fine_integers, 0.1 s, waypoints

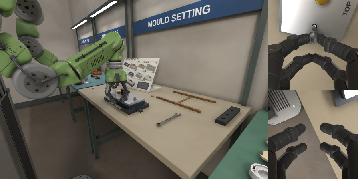R 333 -156 107, 0 0 -100, 93 -37 -1, 22, tips 18 -19 147, 18 19 147, -18 19 147, -18 -19 147. L 465 148 92, 0 0 -100, -98 -21 0, 7, tips 18 12 146, 18 -12 146, -18 -6 145, -18 4 145. Base. Camera 62 -655 325, 57 77 -29, 80 -60 -3
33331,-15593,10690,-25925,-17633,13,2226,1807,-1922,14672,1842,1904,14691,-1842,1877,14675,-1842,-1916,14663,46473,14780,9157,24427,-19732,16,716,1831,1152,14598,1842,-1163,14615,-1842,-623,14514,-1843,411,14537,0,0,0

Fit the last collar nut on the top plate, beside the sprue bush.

33319,-15600,10695,-25873,-17710,29,2177,1807,-1911,14677,1842,1974,14692,-1842,1859,14647,-1842,-1883,14645,46478,14806,9139,24383,-19808,-26,0,1831,-353,13830,1842,1040,13543,-1842,1362,13490,-1842,-1658,13431,10,-17,1
